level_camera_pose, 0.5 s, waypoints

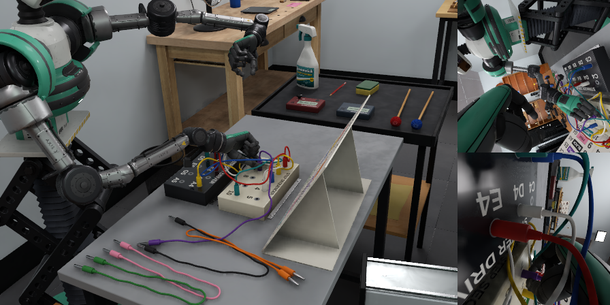R 41 686 1240, 76 60 -25, 32 -1 95, 0, tips 12 37 123, 16 58 125, 6 45 63, -10 43 56, -22 42 51. L 24 475 1451, 24 43 -87, 96 1 27, 8, tips 15 -30 124, 15 -63 125, 6 -43 74, -10 -40 66, -22 -39 59. Base. Camera 1550, -3 46 89, 100 7 0
R510672560576560475532499595000t500500500i500500500m500500500r500500500l500500500 L506619613524543413596501527008t500500500i500500500m500500500r500500500l500500500 B500500500

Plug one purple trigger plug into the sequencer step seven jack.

R508669561575561474532500595010t503492502i499506501m500498511r500497509l500498506 L506619613524543413596501527009i500500501r500500499l501499499
